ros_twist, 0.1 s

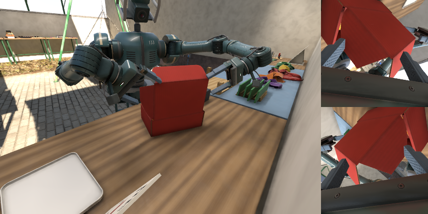R 550 -88 207, -25 80 -55, -32 -61 -73, 110. L 544 196 206, -24 -80 -54, 32 -59 74, 110. Base. Camera 1017 -212 398, -83 32 -46, 34 94 3

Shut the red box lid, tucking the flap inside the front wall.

right_twist: {linear: {x: -0.017, y: 0.165, z: -0.015}, angular: {x: 0.00, y: 0.00, z: 0.00}}
right_gripper: {position: 0.110}
left_twist: {linear: {x: -0.013, y: -0.155, z: -0.011}, angular: {x: 0.00, y: 0.00, z: 0.00}}
left_gripper: {position: 0.110}
cmd_vel: {linear: {x: 0.000, y: 0.000}, angular: {z: 0.00}}
